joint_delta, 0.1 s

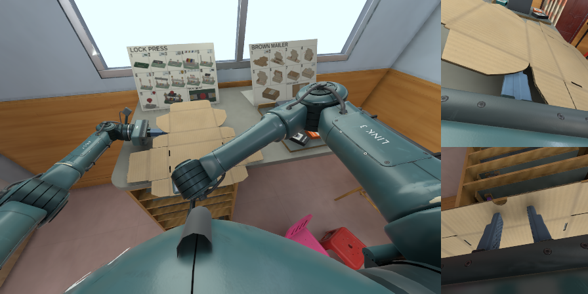R joints 89 7 -107 119 -128 86 -68, 371 35 11, 51 4 -86, -10 99 -1, 40. L joints 55 28 -46 42 -48 79 -96, 602 154 37, 10 -98 -19, -100 -10 0, 0. Torso joints 345. Base. Head -7 46. Camera 109 -10 434, 69 -8 -72, -12 -99 0

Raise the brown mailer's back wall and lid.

R521492516495507514499503 L497485509490512500493500 B500500500
